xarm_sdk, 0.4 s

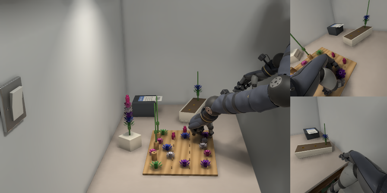R 335 -147 104, 34 37 -86, 78 -63 3, 96, tips 15 -12 123, 21 106 124, 4 106 125, -13 107 122, -28 104 102. L 442 194 26, -14 -40 -91, -94 34 0, 18, tips 15 -23 124, 16 -69 125, 7 -43 69, -10 -40 62, -21 -40 56. Camera 115 1601 652, 36 -88 -30, -93 -37 -5
right.set_servo_cartesian([335.4, -147.3, 104.0, 178.1, -30.1, 51.8])
right.set_gripper_position(850)
right.move_thumb(15.0, -12.1, 123.1)
right.move_index(21.1, 105.7, 124.2)
right.move_middle(3.9, 106.3, 125.3)
right.move_ring(-12.5, 106.7, 121.6)
right.move_little(-28.2, 104.4, 102.2)
left.set_servo_cartesian([442.4, 193.6, 25.8, -179.8, -24.9, -110.2])
left.set_gripper_position(160)
left.move_thumb(15.0, -23.0, 124.2)
left.move_index(15.5, -68.8, 125.3)
left.move_middle(6.6, -43.4, 69.1)
left.move_ring(-9.9, -40.2, 61.7)
left.move_little(-21.2, -39.6, 55.7)

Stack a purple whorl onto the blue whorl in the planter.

right.set_servo_cartesian([335.3, -147.4, 104.0, 178.1, -30.1, 51.7])
right.move_thumb(14.9, -12.0, 123.1)
right.move_index(21.1, 105.6, 124.3)
left.set_servo_cartesian([442.4, 193.7, 37.7, -179.8, -24.9, -110.2])
left.set_gripper_position(27)
left.move_thumb(16.1, -34.2, 122.1)
left.move_index(16.7, -57.9, 122.8)
left.move_middle(6.6, -43.4, 65.1)
left.move_ring(-9.9, -41.1, 57.8)
left.move_little(-20.3, -40.6, 53.0)
